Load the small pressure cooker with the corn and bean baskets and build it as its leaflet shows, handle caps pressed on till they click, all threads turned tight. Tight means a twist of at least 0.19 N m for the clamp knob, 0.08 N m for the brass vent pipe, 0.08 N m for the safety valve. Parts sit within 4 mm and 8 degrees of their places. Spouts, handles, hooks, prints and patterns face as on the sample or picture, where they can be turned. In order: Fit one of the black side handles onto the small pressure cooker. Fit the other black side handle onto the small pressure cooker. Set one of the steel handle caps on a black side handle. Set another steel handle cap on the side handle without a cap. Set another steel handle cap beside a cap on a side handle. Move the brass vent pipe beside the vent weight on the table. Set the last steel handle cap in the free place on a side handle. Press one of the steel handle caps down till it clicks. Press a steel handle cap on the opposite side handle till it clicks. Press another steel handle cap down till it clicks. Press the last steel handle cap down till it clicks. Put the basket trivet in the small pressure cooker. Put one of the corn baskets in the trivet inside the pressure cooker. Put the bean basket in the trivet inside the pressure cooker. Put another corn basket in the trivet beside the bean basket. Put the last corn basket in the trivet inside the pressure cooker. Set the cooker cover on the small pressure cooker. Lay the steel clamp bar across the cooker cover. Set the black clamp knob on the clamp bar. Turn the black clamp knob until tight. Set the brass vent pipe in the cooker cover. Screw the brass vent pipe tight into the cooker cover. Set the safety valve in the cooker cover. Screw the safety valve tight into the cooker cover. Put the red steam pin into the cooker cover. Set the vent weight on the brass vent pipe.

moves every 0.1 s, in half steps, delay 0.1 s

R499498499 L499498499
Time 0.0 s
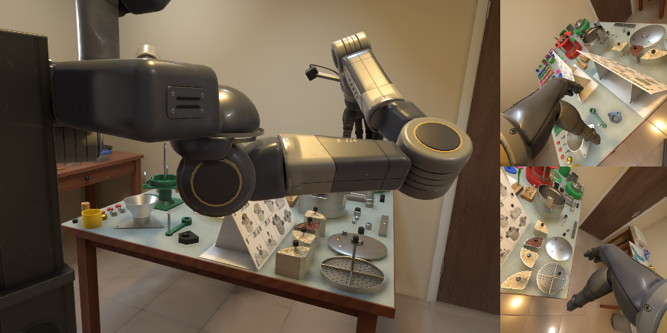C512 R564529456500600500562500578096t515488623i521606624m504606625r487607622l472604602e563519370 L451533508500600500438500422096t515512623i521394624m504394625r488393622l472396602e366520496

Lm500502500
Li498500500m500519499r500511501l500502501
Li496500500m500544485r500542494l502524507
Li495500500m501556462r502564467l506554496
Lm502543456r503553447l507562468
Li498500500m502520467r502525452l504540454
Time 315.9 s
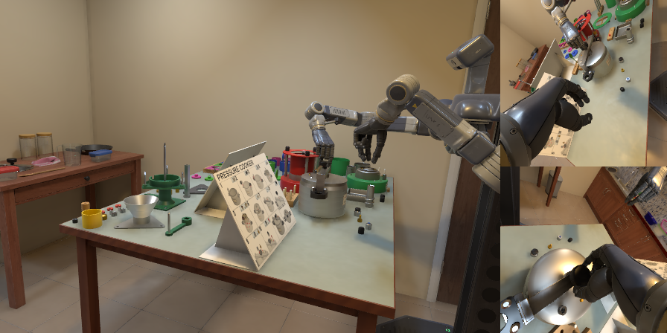C512 R582568604500600501507501400026t514517624i516573625m506543571r490540563l479539557e647528663 L595545509500600500532500405021t515471624i524435625m506435626r490460566l478461560e651537448

R503498503499604501500m500500497l500500498e559476568
R503498503499596501500t504523495m500500497r500500497l500501498e551440548
R503500503500588500500
R503500503500582500500m500500497r500501497l500501498
R504498502500578503500e510420487
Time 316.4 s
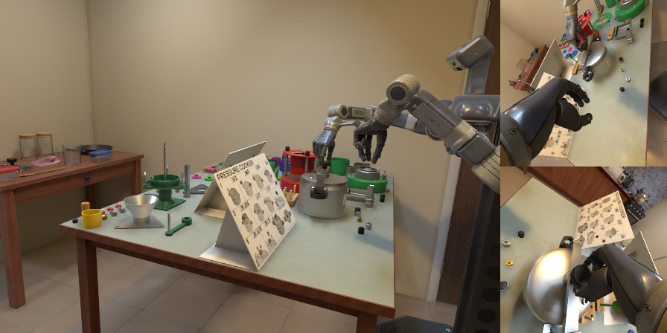C512 R582568604501600500431501427026t514518624i515573625m506544567r490540559l479540554e658518674 L595545509500600500532500405021t515471624i524435625m506435626r490460566l478461560e651537448

R504498502501576501500m500500497l500501498
R504500502500578500500m500501498r499501498l500501498e484464471
R503500503500584500500e467508471
R501500501500590500500
R501500501500598500500m500501499r500502499
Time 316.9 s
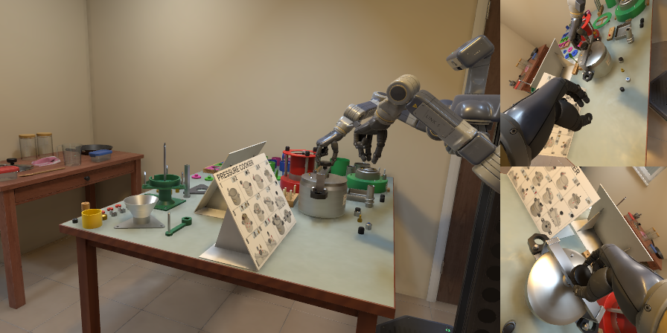C512 R583568604500600500400500494026t515518624i514573625m506544563r490541556l478542551e657505668 L595545509500600500532500405021t515471624i524435625m506435626r490460566l478461560e651537448

R501500501500604500500e445484417
R501500501500608500500
R503500503501610499500e447506404
R503500503501610499500e453510401
R503500503501608499500
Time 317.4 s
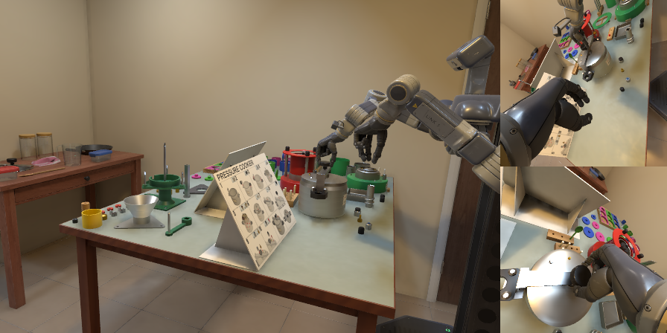C512 R582568604500600499440501580027t514517624i514573625m506545563r490543556l478542551e643503647 L595545509500600500532500405021t515471624i524435625m506435626r490460566l478461560e651537448

R504500502501592499500e471526423
R504500502501572499500e483512436
R504498502500542500500
R504498502500516500500
hold
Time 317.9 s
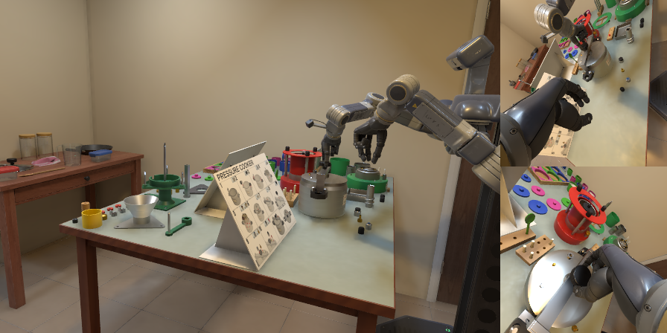C512 R582568604500600500511500599027t514517624i514573625m506545563r490543556l478542551e636507629 L595545509500600500531500405021t515471624i524435625m506435626r490460566l478461560e651537448

hold
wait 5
Rt502514498i502486497
R503498503500494500500t500502500i500498500e503492500
R503498503500474500500t500499500i500501500e508482514
R503498503500450500500t500498500i500503500
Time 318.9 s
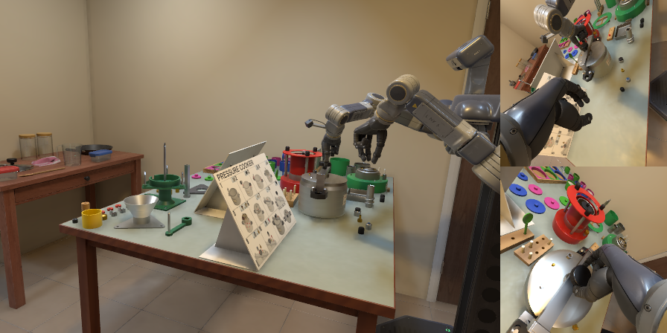C512 R583568605500600500510500599028t515516624i514573625m506545563r490543556l478542551e636507629 L595545509500600500532500405021t515471624i524435625m506435626r490460566l478461560e651537448

R501498501500422500500t499497500i500504500
R503498500499402501500t499495500i500507500m500499502r500499501l500499501e532470571
R504500502499394501500m500499505r500499502l500500503e538488589
R504498502500392500500t500498500i501504500m500499506r500498506l500499503
R503498500500392500500t501501500m500500506r500499504l501498506
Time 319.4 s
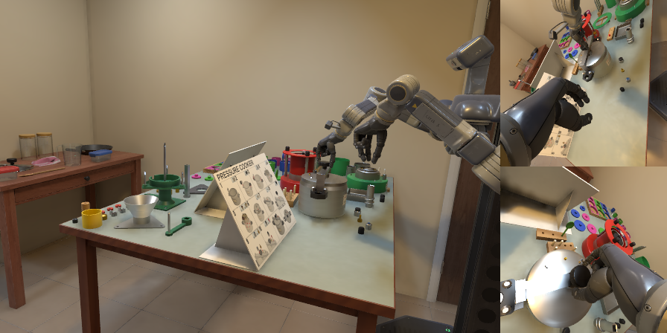C512 R582568605500600500438500579037t514511624i514580625m506544564r490542557l478541552e644501646 L595545510500600500531500405021t515471624i524435625m506435626r490460566l478461560e651537448

R501498499500394500500m500500506r500498504e552514586
R501500499500400500500m500500505r500498504l500500503
R503500500497406500500l500500502e544536566
R503498500497414500500m500500502r500500502
R501498501499420501500r500500502
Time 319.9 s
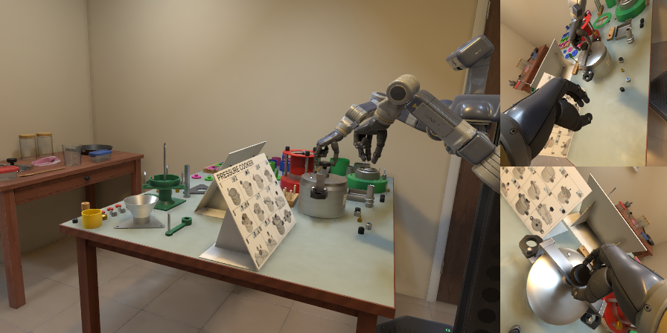C512 R583568604500600501400501492036t515512624i515582626m506544573r490539564l478540558e657506669 L595545509500600500532500405021t515471624i524435625m506435626r490460566l478461560e651537448

R501500501500422500500r500501501l501500501e508564526
R501500501500422500500r500501501e496562510
R503500500500420500500r500501501e485554495
R503500500500416500500
R504500502500408500500e460544464 Le497500500
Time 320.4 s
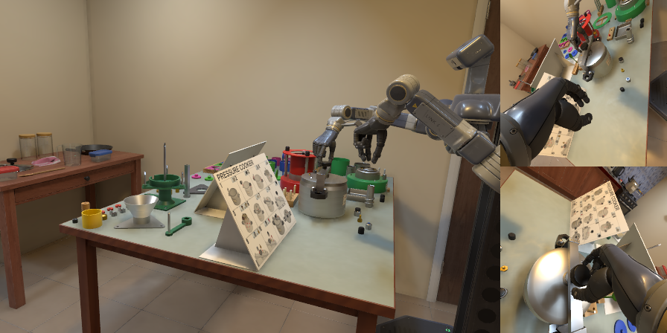C512 R582568604500600500439500420036t515512624i515582626m506544574r490540566l479539559e656524673 L595544510500600500532500405021t515471624i524435625m506435626r490460566l478461560e651537448

R504500502500400500500
R503498500501394501500e434512422
R503500500501396501500
R503498500500412500500
R504498499500434500500
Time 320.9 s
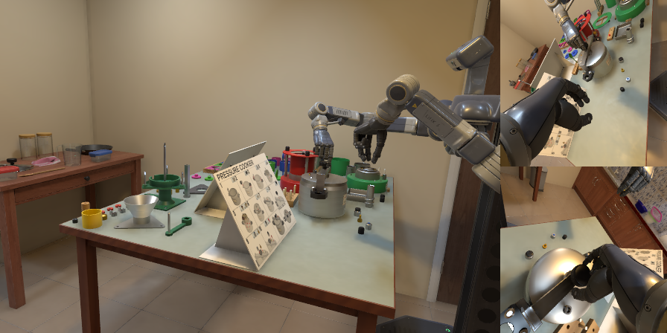C512 R582568604500600500521500402036t515512624i515582626m506544574r490540566l479539559e643528657 L595545510500600500532500405021t515471624i524435625m506435626r490460566l478461560e651537448

R504498502501464501500
R504498504
hold
hold
hold
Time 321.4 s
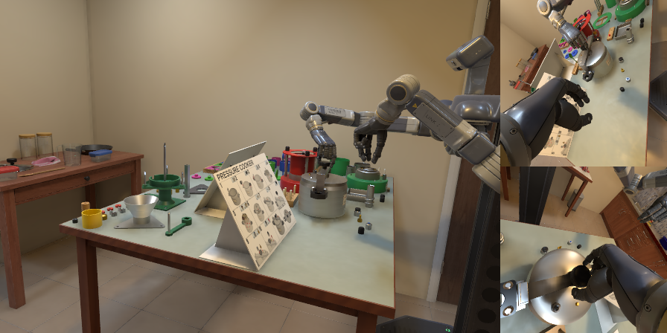C512 R583568604500600500550500413036t515512624i515582625m506544574r490540566l479539559e638526646 L595544510500600500532500405021t515471624i524435625m506435626r490460566l478461560e651537448

hold
R503500500
R503500500
R503500500
hold
hold
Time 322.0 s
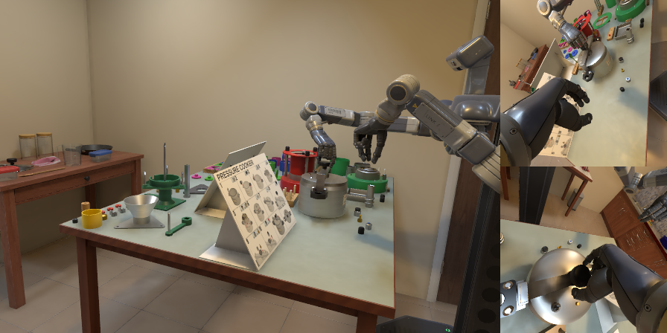C512 R582568604500600500550500413036t515512624i515582626m506544574r490540566l479539559e638526646 L595545509500600500532500405021t515471624i524435625m506435626r490460566l478461560e651537448

Rt500505500i500495500
hold
R504498502500502500500i500495500
Rt500504500i500495500e500492500
R504500502500502500500t500499500i500495500
R503500500500506500500i500495500
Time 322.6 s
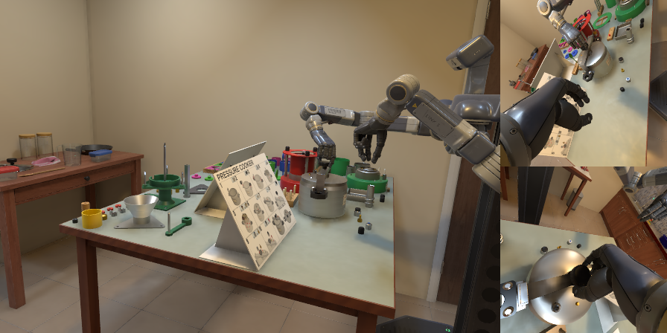C512 R582568604500600500549500413029t515516625i515576626m506544574r490540566l479539559e638525646 L595544510500600500532500405021t515471624i524435625m506435626r490460566l478461560e651537448

R503500500500524500500t500507499i500492499m500500499r500500499
R503500503500548500500t501518497i501485497m500500497r500500497l500500497
R503500506499576501500t502526494i502479494e546512586
R503498503500598503500t503524495m500500497r500500497
R503498503500604500500t503525495i503476494m500500497r500500497l501500498e563496583
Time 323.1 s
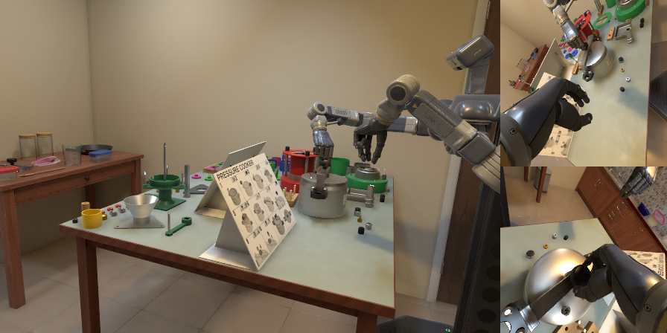C512 R582569604500600501505501400026t514518624i515574625m506544571r490540563l479540557e644528658 L595545509500600500532500405021t515471624i524435625m506435626r490460566l478461560e651537448

R501498501499604501500m500500497l501501498e559468565
R501498501499596501500m500500497r500500497l501501498e548442545
R503498500499586501500m500500497r500500497l500500498
R503500500500580500500e521420502
R503500500500578500500m500500497r500501497l500500498
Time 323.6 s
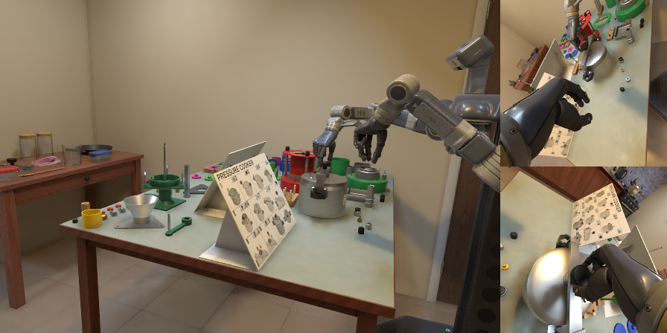C512 R582569604500600501420500440026t515518624i515574626m507544566r490540559l479540554e659512674 L595545510500600500532500405021t515471624i524435625m506435626r490460566l478461560e651537448

R503498500500576500500
R504500502497578500500m500500497l500501498e484474474
R501500501499584501500e467514474
R501500501500590500500m500501498r499501499l500501499
R501500501500600500500
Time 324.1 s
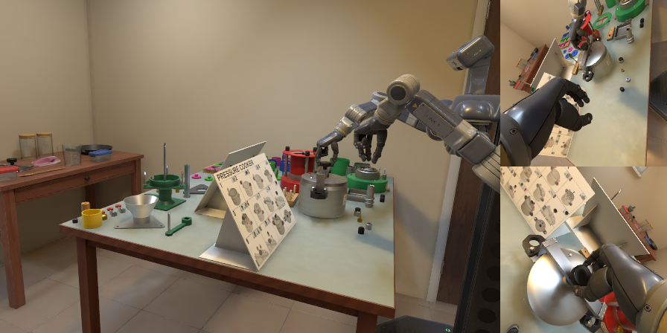C512 R582569604500600500400500504026t515518624i515574626m507544563r491541557l479541552e656505668 L595544510500600500532500405021t515471624i524435625m506435626r490460566l478461560e651537448

R501500501500606500500e444486415
R501500501500610500500r500502499
R501500501500610500500e447510404
R504500502500610500500e455512404
R504500502499608499500
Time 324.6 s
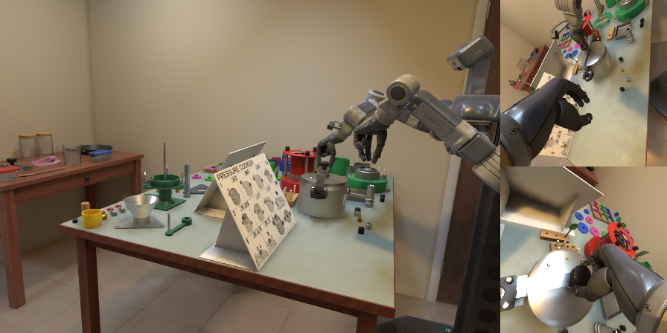C512 R582569604499600500450500587027t514517624i515573626m507545562r490543556l478541551e642503646 L595545509500600500532500405021t515471624i524435625m506435626r490460566l478461560e651537448

R504500502499592499500e471528426
R504500502500570497500
R504500502501540499500e491508462
hold
hold
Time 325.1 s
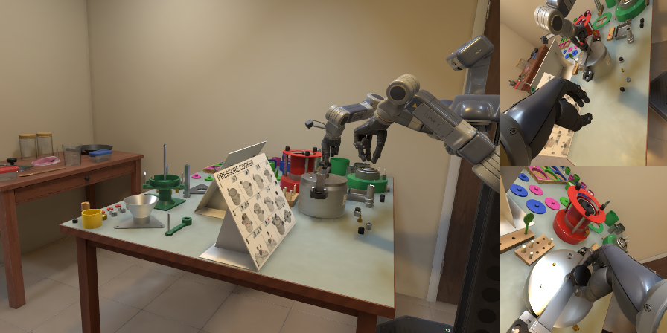C512 R582569604500600501512499599027t514518624i514573626m507545562r490543556l478541551e636508629 L595544509500600500532500405021t515471624i524435625m506435626r490460566l478461560e651537448

hold
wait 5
Rt502514498i502487497
R503498503500496500500t500501500i500499500
R503498503500474500500t500499500i500501500
R503500503500450500500t500498500i500503500
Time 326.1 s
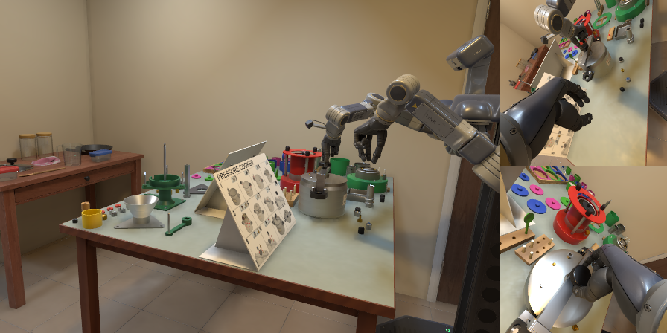C512 R582569604500600500508500600029t515516625i514574626m507545562r490543556l478541551e636507629 L595545509500600500532500405021t515471624i524435625m506435626r490460566l478461560e651537448

R503500503499422501500t499497500i500504500
R504498502499402501500t499494500i500508500m500499502r500499502l500499502e534466573
R504498502500394500500i500506500m500499507r500498504
R503498500500392500500t500498500m500498508r500496505l500498505e542504593
R501498499500392500500t501501500m500499507r500498506l500499503
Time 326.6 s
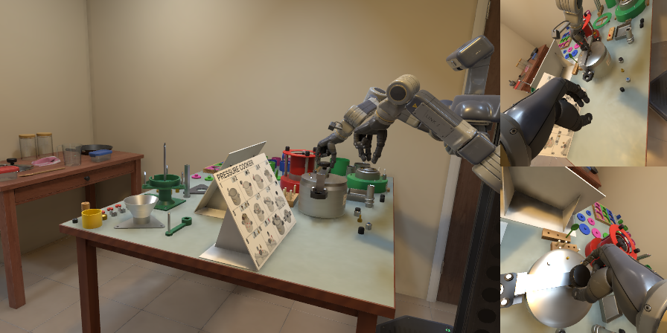C512 R582569605500600500430500572038t514510625i514582626m507544566r490542558l478541553e644501646 L595544510500600500531500405021t515471624i524435625m506435626r490460566l478461560e651537448

R501500499500394500500i501500500m500500505r500500504e550518587
R503498500500400500500m500500504r500500502l501500502
R503498500497406500500r500500502e544536566
R503498500497414500500r500500502
R501498501499420501500r500500502l500500502
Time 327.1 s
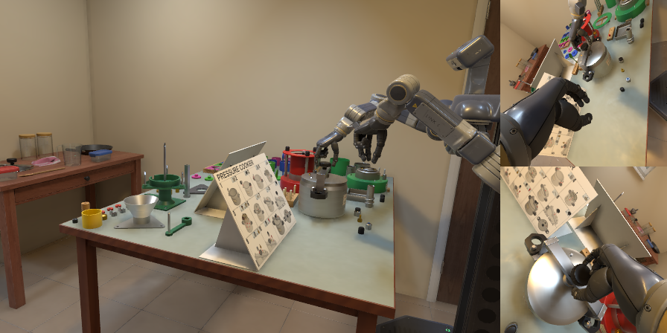C512 R583569604500600501401500484036t515511625i515582626m506543574r490540564l479539557e656507669 L595544510500600500532500405021t515471624i524435625m506435626r490460566l478461560e651537448

R501500501500422500500r500500502
R501500501500422500500l500500502e500558511
R501500501500420500500e489550497
R503500500500418500500
R503500500500408500500e458548465
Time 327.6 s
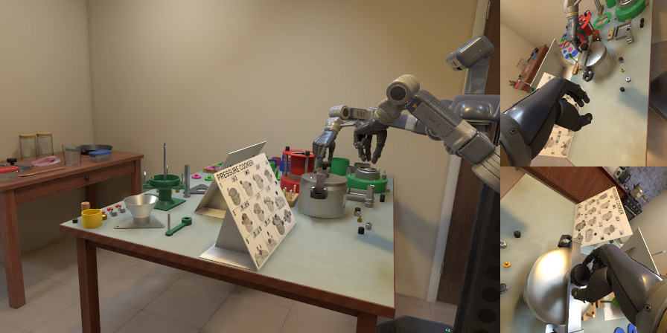C512 R582569604500600500439500421036t515511625i515582626m506543574r490540566l478539559e658522674 L595545510500600500532500405021t515471624i524435625m506435626r490460566l478461560e651537448

R503500500500398500500
R503500500500394500500e434512419
R503500500501396501500
R504498502501412501500
R506498500500434500500
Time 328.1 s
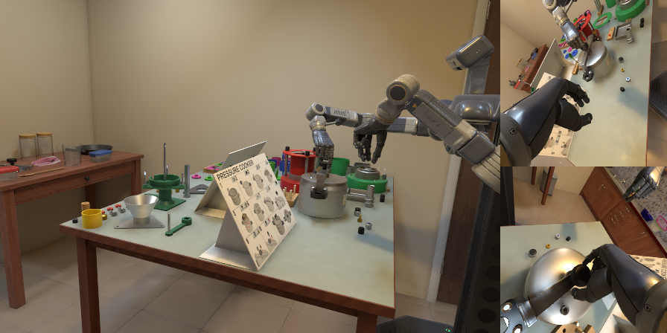C512 R582569604500600500529500404036t515511625i515582626m506543574r490540566l479539559e643529657 L595545509500600500532500405021t515471624i524435625m506435626r490460566l478461560e651537448

R504498502501464501500
hold
R504498504
R503498503500500500500
hold
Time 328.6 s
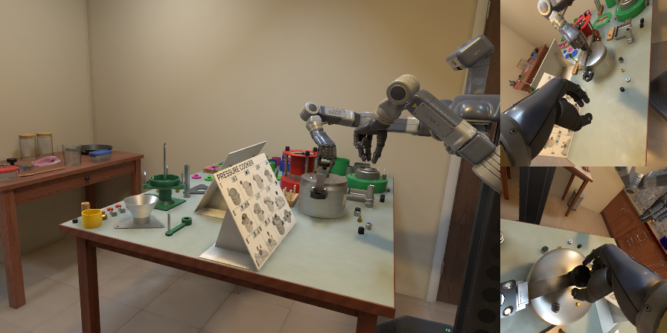C512 R583569604500600500550500413036t515511625i515582626m506543574r490540566l479539559e638527646 L595544510500600500532500405021t515471624i524435625m506435626r490460566l478461560e651537448

hold
Rt500503500i500496500e500492497
R504500502500502500500t500504500
Rt500504500i500495500
R504500502500502500500t500504500i500495500
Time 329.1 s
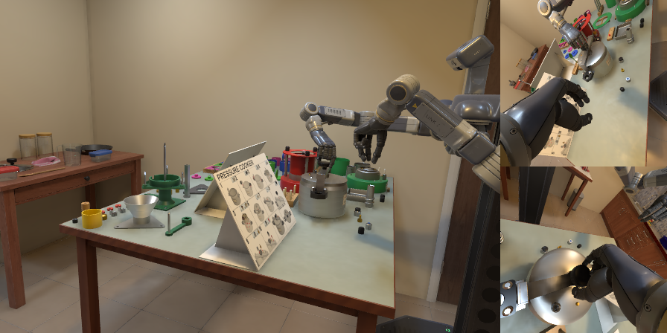C512 R583569604500600500550500413032t515514625i515579626m506543574r490540566l479539559e638526646 L595545509500600500532500405021t515471624i524435625m506435626r490460566l478461560e651537448

Rt500504500i500495500
R504498502500506500500t500504500i500495500
R504498502500526500500i500495499
R503500503500548500500t501512498i501487498m500500498r500500498l500500498
R501500504501576501500t502521496i502480495m500500497r500500497e546514580
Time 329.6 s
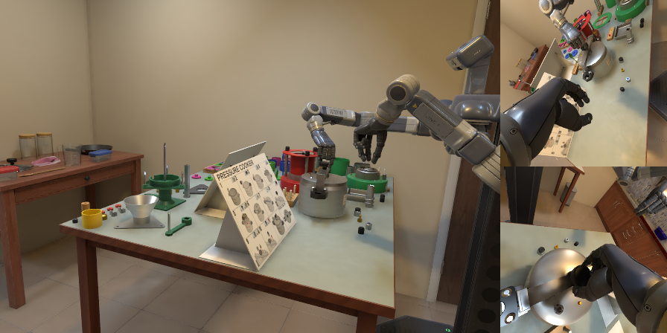C512 R583569604500600500531500405027t514517625i515575626m507543574r490540566l478539559e641528653 L595545509500600500532500405021t515471624i524435625m506435626r490460566l478461560e651537448

R500498503501598501500t502523495i502477494m500500497l501500497e559502590
R501498504499604501500t502524494i502475493m500500497r500500497
R501498504499604501500m500500497r500500497l501501498e562472568
R500498503499596501500m500500497l501501498e550442546
R501498501499586501500m500500497r500500497l500500498
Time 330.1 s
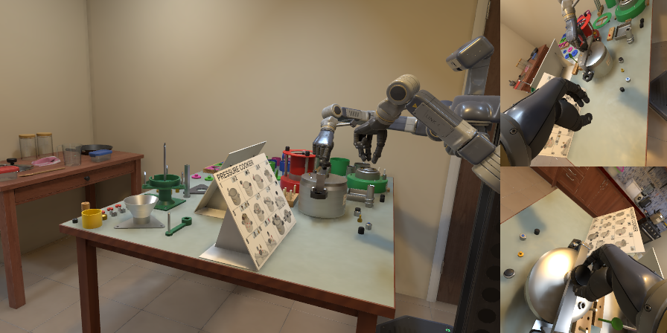C512 R583569604501600500449501414026t515518624i514574625m507543569r490540562l479540556e655526671 L595544510500600500531500405021t515471624i524435625m506435626r490460566l478461560e651537448

R501498501500582503500m500500497l500500498e520422503
R500498503501578501500t502520496i504479495m500500497r500500497l500500498
R501498504500576500500t501519496m500500497l500501498
R503498503499578501500t500511498i502487498r500501498l500501498e485468473
R503500503499584501500t500510498i500488498m500501498e467510471
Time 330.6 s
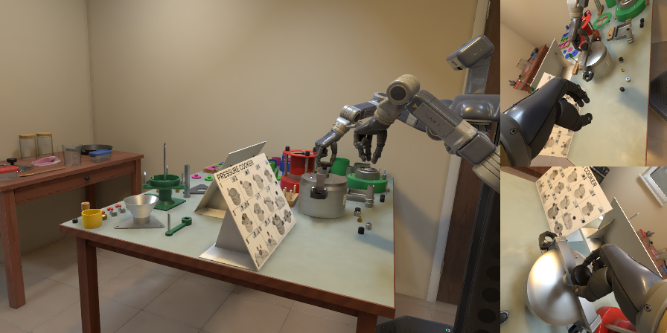C512 R582569604500600501402500479026t515518624i516574625m507543564r490540558l479541552e658505670 L595545509500600500532500405021t515471624i524435625m506435626r490460566l478461560e651537448

R503500503499590499500t501513498i500485497l500501499
R503500503499598499500t502515497i502483496r499501499l500501499
R503498503500606500500t502518497i503481496m500501499e444486415
R503498503501610501500t502521496i503479495r499501499
R504498502500610500500t502523495i502477494r500502499e447508404
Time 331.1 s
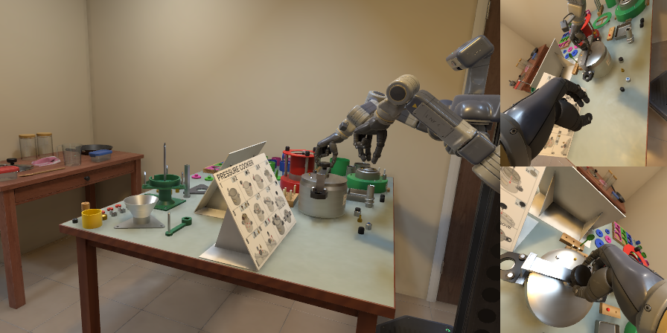C512 R582569604500600500420500560027t515517624i516574625m507545563r490541557l478542551e648504657 L595545509500600500531500405021t515471624i524435625m506435626r490460566l478461560e651537448

R504500502500608500500t503525495i502476494e455510404
R504500502500606500500
R504498502500590500500e473526429
R504500502501568499500e486508439
R504500502500538500500
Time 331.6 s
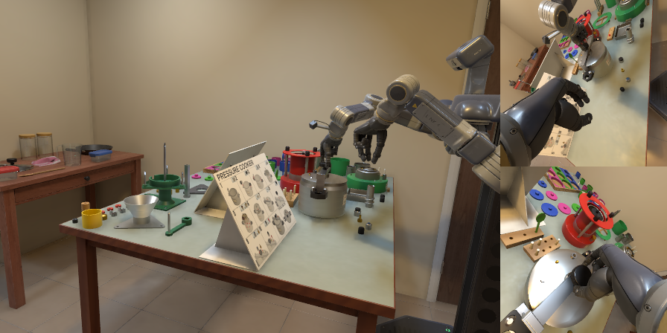C512 R582569604500600500501500600027t514518624i516574626m507545562r490543556l478542551e637508633 L595545509500600500532500405021t515471624i524435625m506435626r490460566l478461560e651537448

hold
hold
R501498501t503519496i502480495
R501498501500494500500t501508499i500493499
R501498501500474500500t500499500i500501500e507486513
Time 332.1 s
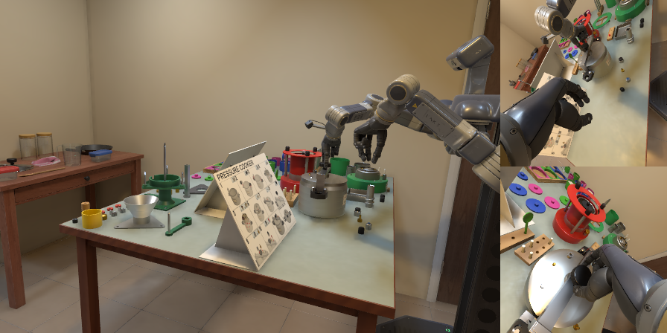C512 R582569604500600500511500599027t514518624i516574626m507545562r490543556l478542551e636508629 L595544510500600500532500405021t515471624i524435625m506435626r490460566l478461560e651537448

R501498501500450500500t500498500i500502500
R503500503500424500500t499497500i500503500
R504500502500402500500t499496500i501504500e532466571
R504498502500394500500t499495500i500506500m500499505r500499502l500499501
R504498502500392500500t500496500i500504500m500499506r500498506l501498505e542502596
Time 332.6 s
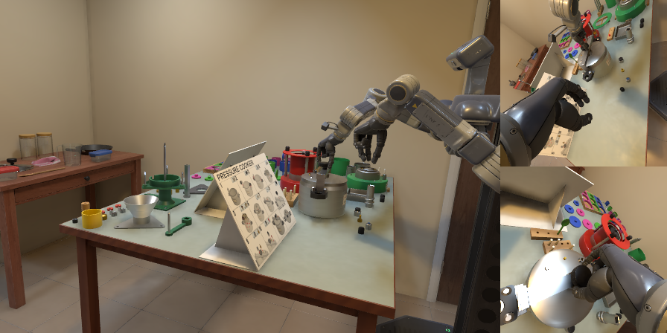C512 R582569604500600501438500579035t514513625i516580626m507545563r490543556l478542551e643500645 L595544510500600500532500405021t515471624i524435625m506435626r490460566l478461560e651537448

R503498500499392499500t500499500i499502500m500500507r500499505l500498504
R503500500497394500500m500500506r500499503l501498506e553518590
R503500500499400501500t501501500m500500505r500498504
R503498500499406501500m500499504l501499504
R501498501499414501500l500500502e533544552
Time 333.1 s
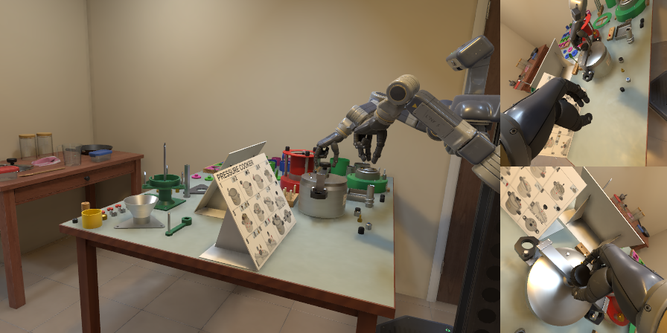C512 R583570604500600501400500501036t515512625i515582626m507544572r490540563l479539558e654505665 L595545510500600500532500405021t515471624i524435625m506435626r490460566l478461560e651537448

R501498501499420501500r500500502
R501500501500422500500
R501500501500422500500r500501501e500562511
R503500503500420500500r500501501e489550497
R503500500500416500500
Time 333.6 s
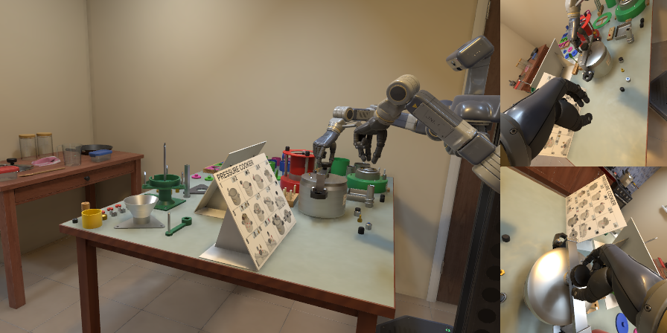C512 R582569604500600500427500431036t515512625i515582626m507543574r490540565l479539559e659519674 L595545510500600500531500405021t515471624i524435625m506435626r490460566l478461560e651537448

R504498499500410500500
R503500500500404500500e447532445
R503500500501398501500
R503500500501396501500e433494407
R506500500500410500500
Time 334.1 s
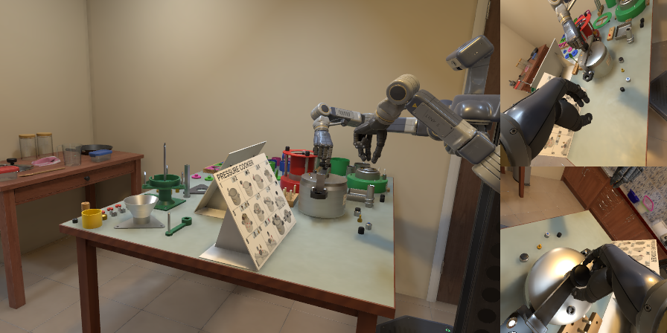C512 R582569604500600500509500400036t515512625i515582626m507543574r490540566l479539559e647529663 L595544510500600500532500405021t515471624i524435625m506435626r490460566l478461560e651537448

R504498502500432500500
R504498504501460501500
hold
hold
hold
